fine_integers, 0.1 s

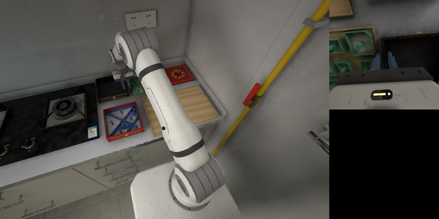R 700 134 35, 0 0 -100, -1 100 0, 20. Base. Camera -6 126 688, 57 -19 -80, -32 -95 0
69971,13442,3492,-86,31378,-36,2025,0,0,0

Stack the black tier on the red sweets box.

69895,13475,3463,-86,31375,-35,26,-5,0,0
